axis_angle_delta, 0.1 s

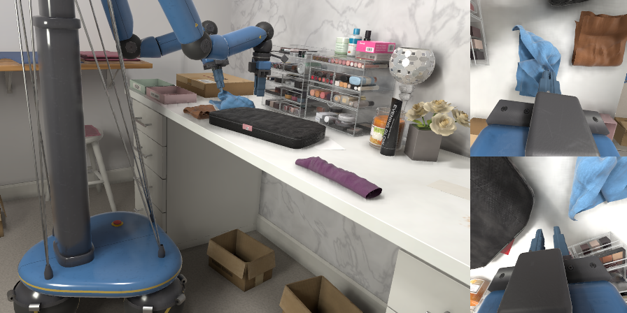R 574 -107 841, 0 0 -100, 29 96 0, 22. L 500 60 846, 10 -34 -93, -98 14 -16, 2. Base. Camera -372 -1405 1126, 52 79 -32, 84 -53 6

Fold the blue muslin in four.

right position: 0.4 1.7 -0.2; rotation: 0.14 0.01 0.99 3.6
left position: 0.0 0.0 0.0; gripper: 0.3
base: 0.0 0.0 0.0
